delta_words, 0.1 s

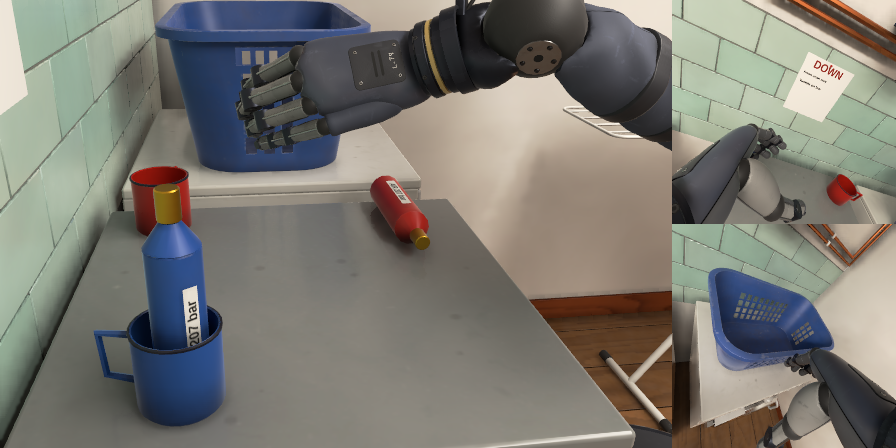R 168 32 1227, 0 100 0, -80 0 60, 96, tips 15 -12 123, 21 106 124, 4 106 125, -13 107 122, -28 104 102. L -35 134 597, -45 48 75, 87 4 49, 74, tips 15 -2 124, 21 -91 125, 4 -92 125, -13 -92 121, -28 -93 108. Camera 413, 1 40 92, 100 -1 0

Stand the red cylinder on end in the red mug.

R right 0 tipaway 0 L right 19 down 17 away 47 tipnear 4 cw 2 tipright 1 close 1t500500500i500500500m500500500r500500500l500500501
